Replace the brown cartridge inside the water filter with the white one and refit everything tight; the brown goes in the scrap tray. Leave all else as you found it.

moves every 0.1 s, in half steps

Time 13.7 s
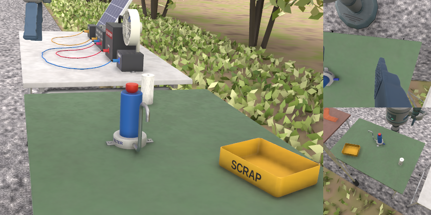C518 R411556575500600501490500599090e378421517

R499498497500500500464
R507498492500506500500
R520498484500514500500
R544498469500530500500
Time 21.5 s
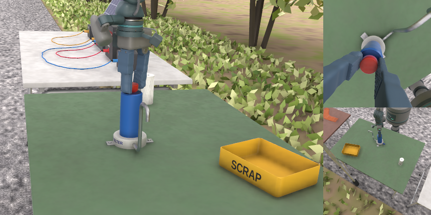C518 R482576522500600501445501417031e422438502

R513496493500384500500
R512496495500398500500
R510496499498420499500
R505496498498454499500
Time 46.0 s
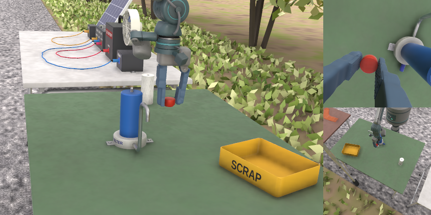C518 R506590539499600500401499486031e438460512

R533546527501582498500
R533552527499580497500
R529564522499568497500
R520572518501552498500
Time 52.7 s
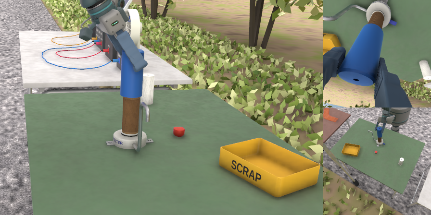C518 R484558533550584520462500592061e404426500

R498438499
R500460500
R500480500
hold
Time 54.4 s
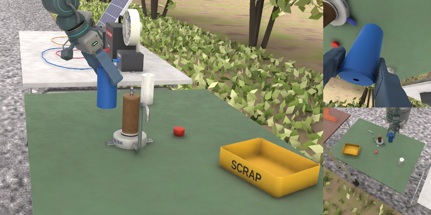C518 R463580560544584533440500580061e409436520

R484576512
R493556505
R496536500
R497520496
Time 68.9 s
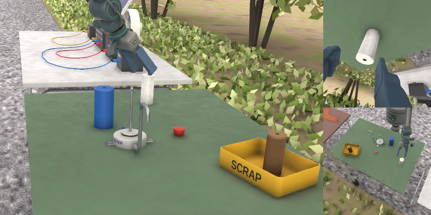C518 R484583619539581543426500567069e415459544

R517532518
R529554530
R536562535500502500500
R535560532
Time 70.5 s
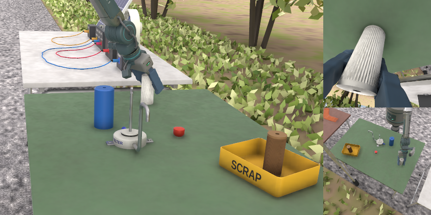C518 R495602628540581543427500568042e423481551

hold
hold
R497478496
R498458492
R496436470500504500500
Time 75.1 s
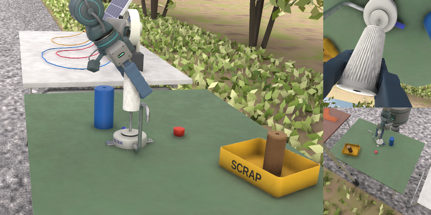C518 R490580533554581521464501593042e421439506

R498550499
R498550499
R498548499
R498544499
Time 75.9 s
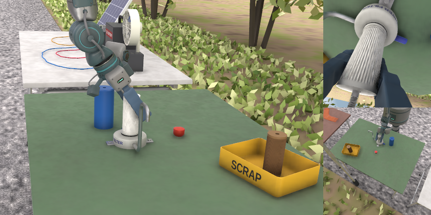C518 R490594533555581521464501593042e431450510

R498534499
hold
hold
R498516499503500499500
R498502499503500499526
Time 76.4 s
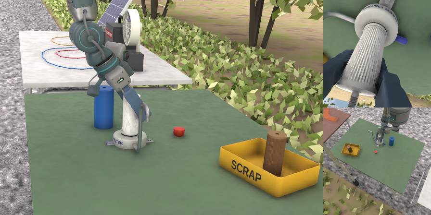C518 R490594533555581521463501593042e431450510

R498498499
hold
hold
hold
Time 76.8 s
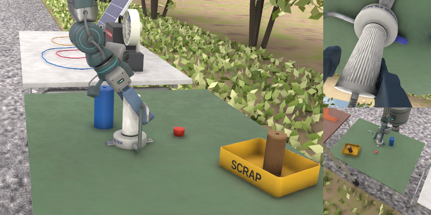C518 R490594533555581521463500593068e431450510

hold
R496494500
R490488501500498500500
R481476501
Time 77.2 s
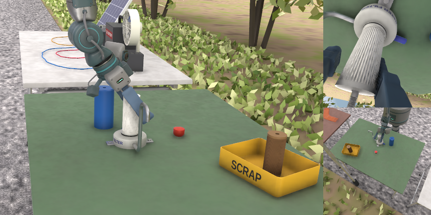C518 R489593534555581522463500593068e430449510

R465452493
R449430484
R439418483500498500500
R435422494499494502512
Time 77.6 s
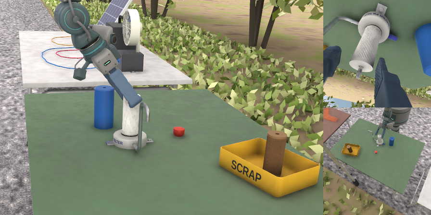C518 R480581532555581522462500593068e419437507

R431448526499488502500
R429478560498482504500
R428502579497476505500
R426512583499474506500
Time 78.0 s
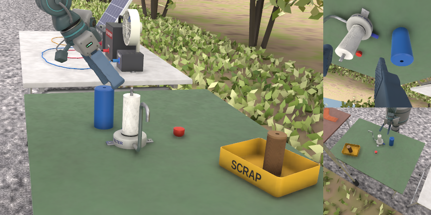C518 R466574542550582527451501587080e408431510

R429514577500476504500
R438514569498478504500
R455512550499482502500
R472506530501488503500
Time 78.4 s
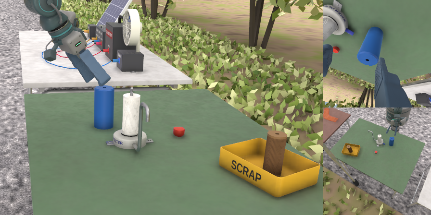C518 R454577555544584532440501580080e405432518

R487500511
R495498502
hold
hold
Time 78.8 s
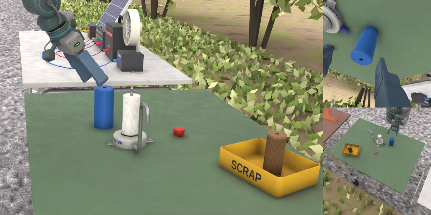C518 R452578558542584534437500578080e404432519

R505512503
R515528510
R527548517
R532556520
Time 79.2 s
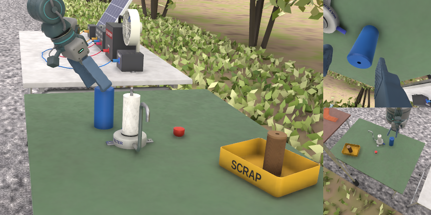C518 R455584560542584534437500578080e409437523

R530552516501502498500
R522538510
R514522503500502500500
R510512499
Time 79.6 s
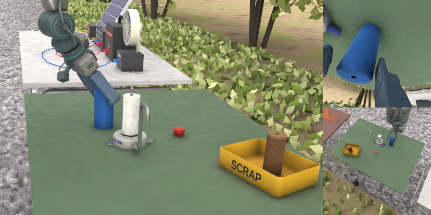C518 R460593563543584534438500578080e417446528

R505504496
hold
hold
R498496499501500498476
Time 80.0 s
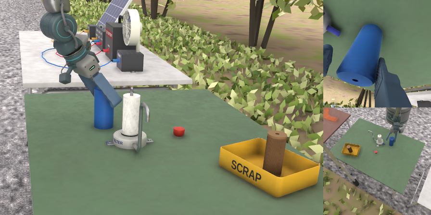C518 R461594563542584534438500578080e417447528

hold
hold
R499498497
hold
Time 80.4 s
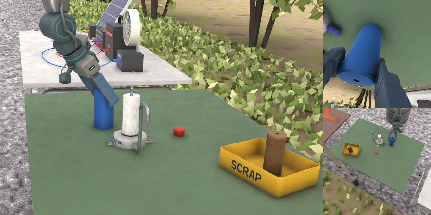C518 R461594563543584534438500578061e417447528

hold
hold
hold
R499480497
R500458496
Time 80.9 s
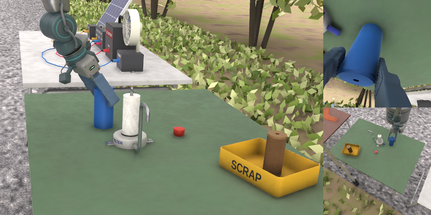C518 R461593563543584534438500578061e417446527

R504426488500504500500
R511404479500506500500
R522394468500508500500
R528396461500510500500
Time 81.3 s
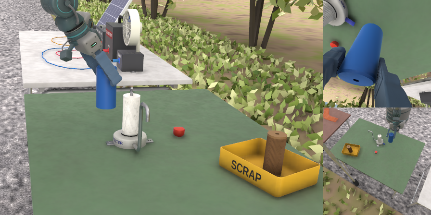C518 R464575559544584532441500581061e407433517

R531400455500512500500
R535404453500514500500
R543418441500516500500
R553436431498518499500
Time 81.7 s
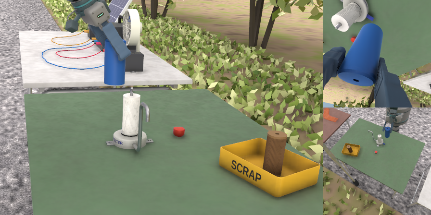C518 R472556549547584528449499586061e396422503

R557464424498520499500
R556486426500518500500
R541500440500514500500
R526502460498510499500
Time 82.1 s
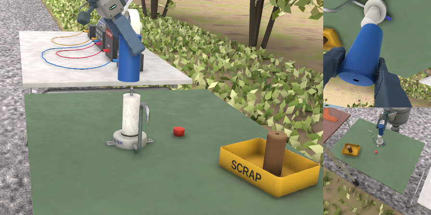C518 R482552537549584522459500591061e397422498

R512500477
hold
hold
hold
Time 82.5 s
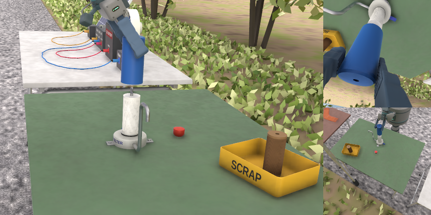C518 R484552533550584521462500592061e398422497

R498514499
R497530501
R497540501501500498500
R498540499
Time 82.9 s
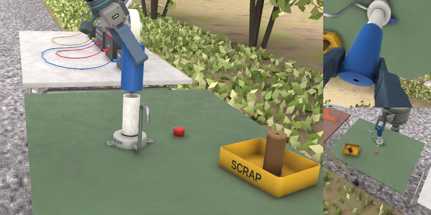C518 R484557533550584520462500593061e402424499

R496542498
R496546498
R496558498
R497568496
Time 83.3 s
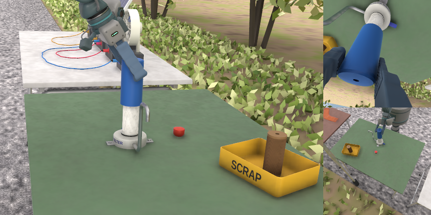C518 R484568533551584521462500592061e410430503

R497572496
R496566498
R498550499
R498534499
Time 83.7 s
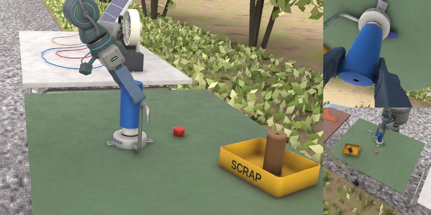C518 R484582533551584521462500592061e421439507

R497522496
R497516496
R498514499
R500512500
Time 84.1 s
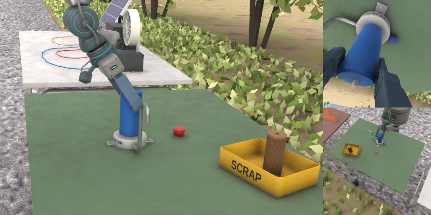C518 R484587533551584521462500592061e424442508

R498506499
hold
hold
R498498499500500500500
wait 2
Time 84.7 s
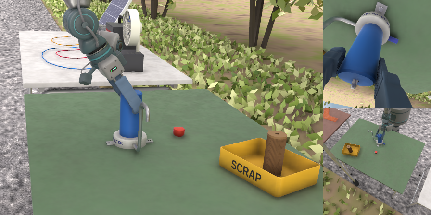C518 R484588533551583521462500592061e425443509

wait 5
R498496499500500500519
R498498499
hold
hold
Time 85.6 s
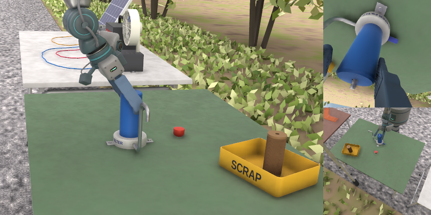C518 R484588533551583521462500592080e425443509

hold
R494492499
R487488502500498500500
R474468497
R461444488
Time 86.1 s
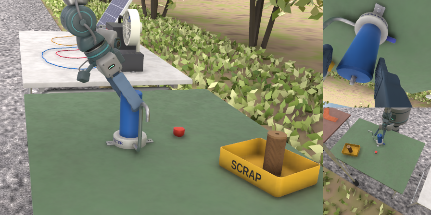C518 R483586534551583521461500592080e422440508

R465428485496496503500
R483428493493492505472
R520440509487486511500
R557454524480478516500
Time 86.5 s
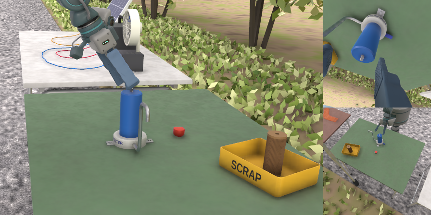C518 R479571532547586520456503590079e410430503

R580480532475470521500
R586506535473464524500
R576536532475462525500
R563562527478464524500
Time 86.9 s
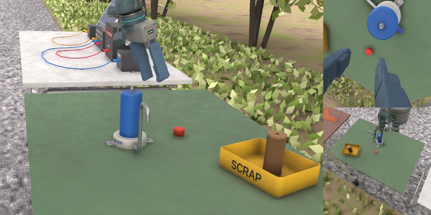C518 R497572539527596511434510575052e421439507

R550578520483466523500
R546584520486466522500
R543580517487470520500
R538574514490472519500
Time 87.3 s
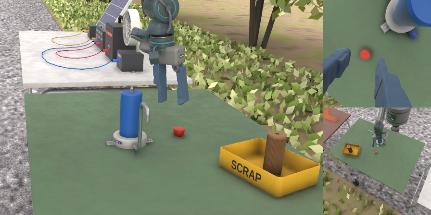C518 R507590544508600503417505556052e437460514

R528556511492478514500
R517536507496486507500
R508516502498494504500
hold
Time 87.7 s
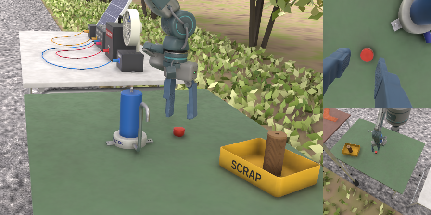C518 R512599546500600500411500546052e444473517

R501498498
R498496499501500498500
hold
hold
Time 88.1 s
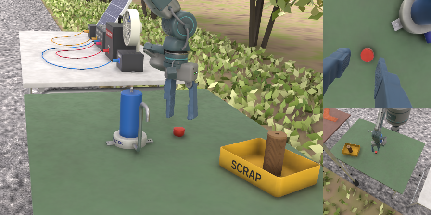C518 R512600546500600500411500546052e444473517

R501508498
R504528497
R505544496
R503550495
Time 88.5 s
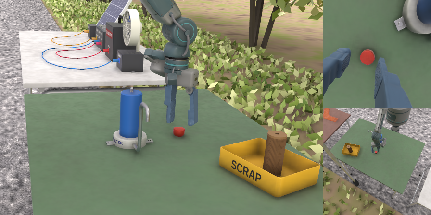C518 R513605546500600500411500546052e445478518

R505540496
R506526494501502498500
R506510494
hold
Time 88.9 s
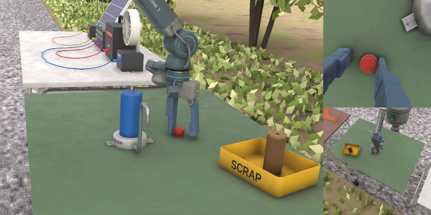C518 R514612545500600500412500547052e447483518

hold
R498496499500500500470
hold
hold
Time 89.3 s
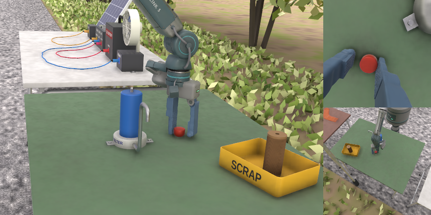C518 R514612545500600500412500547034e447483518

hold
hold
hold
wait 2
R496478498
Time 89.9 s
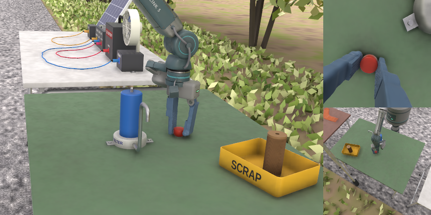C518 R514612545500600500412500547031e447483518

R496454495500494500500
R488426489500470500500
R478412481502444501500
R471414478502428501500
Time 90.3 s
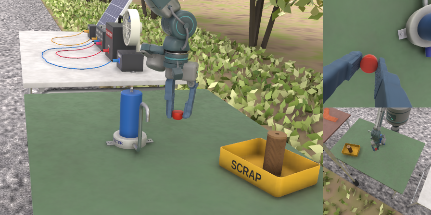C518 R511597543501600501402501521031e444472516

R469426474499420502500
R467436473499416502500
R467436473500414500500
R463440471500414500500
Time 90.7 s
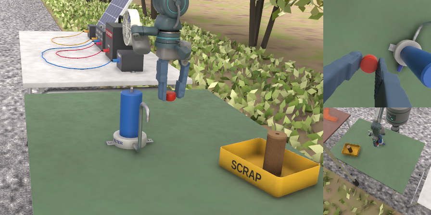C518 R506585538501600501405501468031e437458511

R462444470499414502500
R459452466499414502500
R456458463499416502500
R451466460500416500500
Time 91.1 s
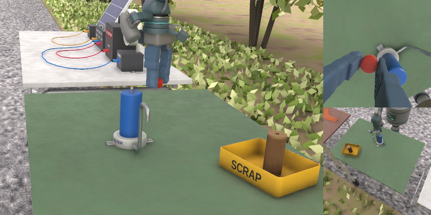C518 R496574531501600500448500414031e429447507

R449474459500416500500
R449482459500420500500
R451488460499428502500
R462492470499448502500
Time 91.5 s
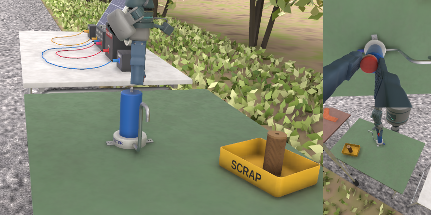C518 R486571522500600500501500400031e422438502

R476496482499468502500
R489496492500484500500
hold
hold
R498498499
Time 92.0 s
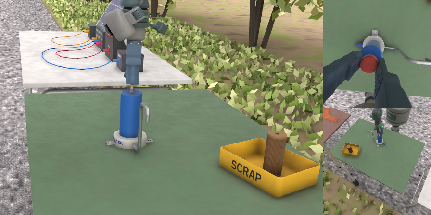C518 R484571521500600500511500401031e421437501

R498500499
R498506499
R496514498
R496518498
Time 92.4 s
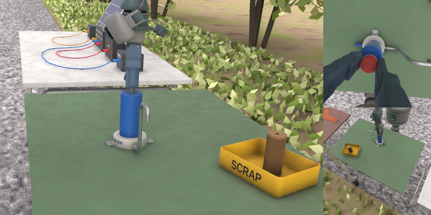C518 R484573521500600500511500401031e422437501

R498516499
R498512499
R498510499
R496506498
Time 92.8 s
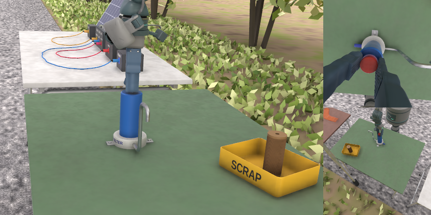C518 R484575521500600500511500401031e423439502

R496504498
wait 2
R494502499500530500500
R491502500500564500500
R487502502500594500500
